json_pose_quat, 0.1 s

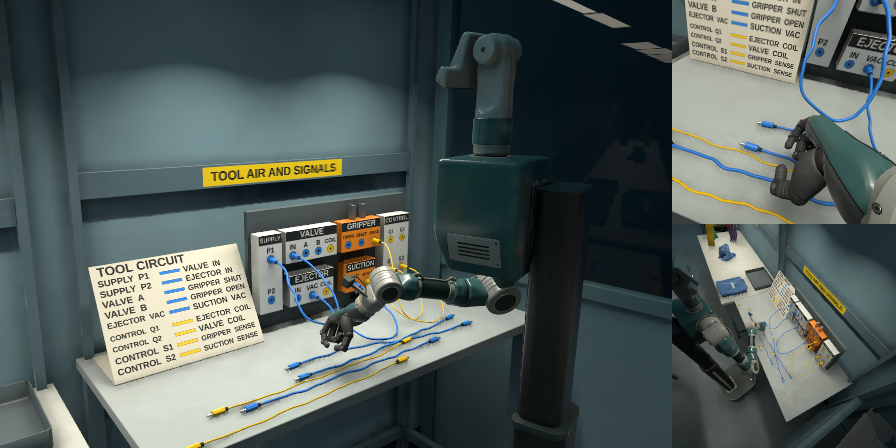R 423 24 63, 2 49 -87, 95 -29 -14, 14, tips 17 26 106, 17 68 108, 6 43 74, -10 40 66, -22 39 59. Base. Camera -340 1050 661, 58 -79 -21, -81 -59 1
{"arm": {"position": [0.423, 0.024, 0.063], "rotation": [0.198, -0.788, -0.562, -0.157], "gripper": 0.014, "thumb": [0.017, 0.026, 0.106], "index": [0.017, 0.068, 0.108], "middle": [0.006, 0.043, 0.074], "ring": [-0.010, 0.040, 0.066], "little": [-0.022, 0.039, 0.059]}, "base": [0.000, 0.000, 0.000]}

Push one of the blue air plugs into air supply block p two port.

{"arm": {"position": [0.443, 0.052, 0.042], "rotation": [0.195, -0.774, -0.581, -0.157], "little": [-0.021, 0.039, 0.059]}}
